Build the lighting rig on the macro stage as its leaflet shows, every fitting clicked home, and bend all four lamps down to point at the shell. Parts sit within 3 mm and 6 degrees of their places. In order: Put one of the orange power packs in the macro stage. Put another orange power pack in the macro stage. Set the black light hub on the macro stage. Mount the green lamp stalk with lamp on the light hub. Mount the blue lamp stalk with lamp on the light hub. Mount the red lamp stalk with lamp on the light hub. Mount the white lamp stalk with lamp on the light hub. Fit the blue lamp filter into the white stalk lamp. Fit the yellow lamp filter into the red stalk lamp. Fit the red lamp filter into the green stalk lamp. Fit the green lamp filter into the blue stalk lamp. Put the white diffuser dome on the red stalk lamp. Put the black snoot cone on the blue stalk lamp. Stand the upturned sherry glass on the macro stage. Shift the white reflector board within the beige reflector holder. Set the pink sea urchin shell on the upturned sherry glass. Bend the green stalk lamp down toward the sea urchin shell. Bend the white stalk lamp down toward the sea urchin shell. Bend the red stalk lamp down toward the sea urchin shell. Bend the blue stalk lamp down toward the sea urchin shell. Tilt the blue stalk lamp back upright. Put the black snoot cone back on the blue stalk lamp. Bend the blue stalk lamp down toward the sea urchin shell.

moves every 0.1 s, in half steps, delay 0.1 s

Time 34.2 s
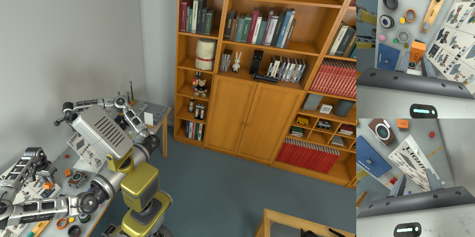C538 R343738500491599514425484564053e419687514 L340747416500600500401500517030e347691344

R429482419499558513500
R433488420497558514500
R442504429498560516500
R452524444498560516500
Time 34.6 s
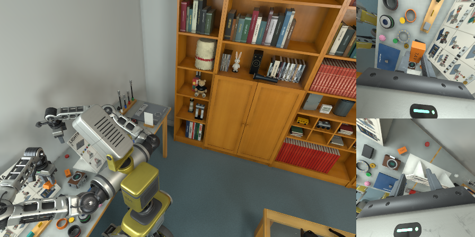C538 R328735483488598517462480590053e405689494 L340747415500600500401500517030e347691344

R466548460496560517500
R477568477496560517500
R489588489496558517500
R495602498496558517500
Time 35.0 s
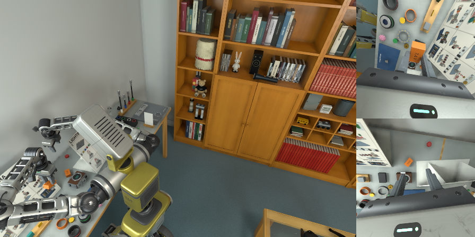C538 R321746476486597521507480598053e399695483 L340747416500600500401500517030e347691344

R498606501495560519500e493524514
R498606501495560519500e491534510
R501606502493558518500e488548514
R501608502493558518500e488562514
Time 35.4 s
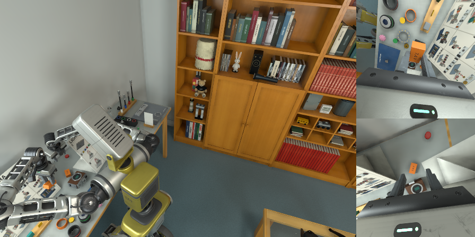C538 R321769476483595525550487586053e397702486 L340747415500600500401500517030e347691344

R499604503493558520500e489568511
R499596498495552519500e490566502
R500578500497532512500e493554499
R500558500498514505500e497544499
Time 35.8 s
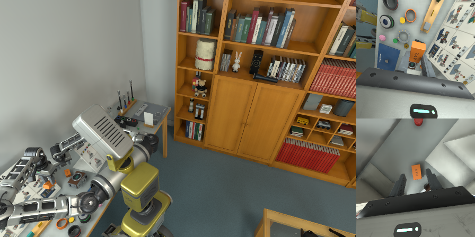C538 R321791476480594528580499560053e395716488 L340747416500600500401500517030e347691344

R500530500
R500510500
hold
hold
R500522500500502500500
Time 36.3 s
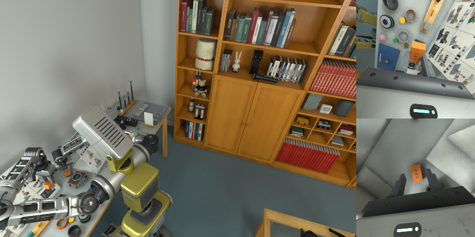C538 R321796476480594528582500558053e394722488 L340747416500600500401500517030e347691344

R500544500500504500500
R500546500e496544491
R500534500
R501518502
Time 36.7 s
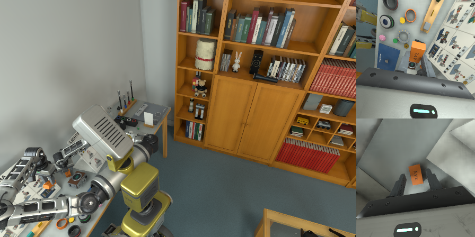C538 R321803476481594528583500556053e394727486 L340747416500600500401500517030e347691344

R500506500
hold
hold
R500500500500500500460
R500500500500500500460
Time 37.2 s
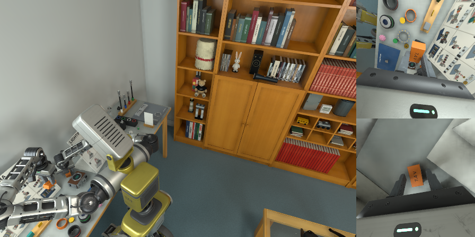C538 R321806476481594528583500556053e394729486 L340747416500600500401500517030e347691344

R500500500500500500460
R500500500500500500490
R500486500500500500490
R500462500500500500490
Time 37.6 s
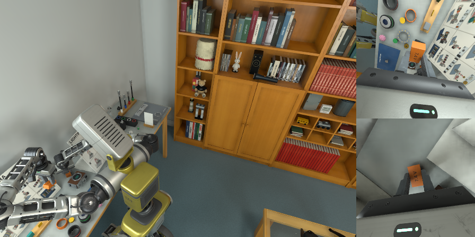C538 R321806476481594528583500556030e394729486 L340747416500600500401500517030e347691344

R500432500
R500406500
R500392500
R500388500
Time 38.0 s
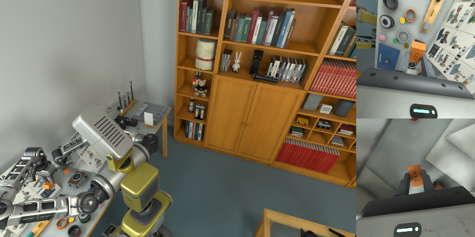C538 R321792476480594528583500556030e395721489 L340747416500600500401500517030e347691344

R500386500
R500386500
R500386500
R501386502
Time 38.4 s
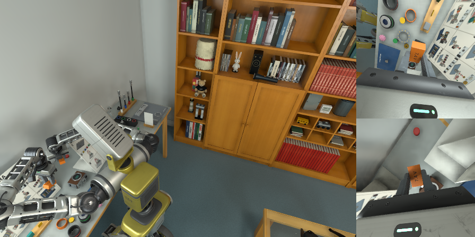C538 R321768476480594528582500557030e397708490 L340747416500600500401500517030e347691344

R501386502
R502388504
R510398518
R525414544
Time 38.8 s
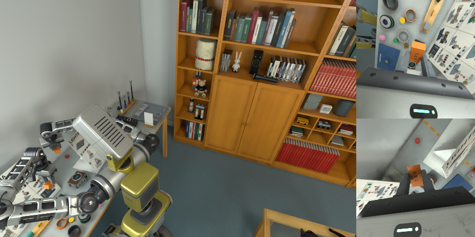C538 R321744476481594528583500556030e399697487 L340747416500600500401500517030e347691344

R542440573
R552472591
R554492597
R557500598
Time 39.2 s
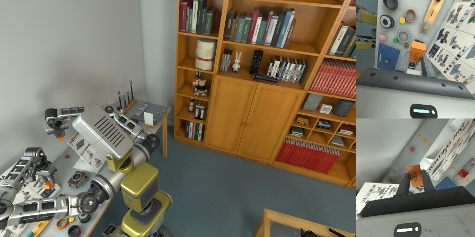C538 R329730490480594528582501557030e407690498 L340747416500600500401500517030e347691344

R559500599
R559500599
R557500599
R559500597
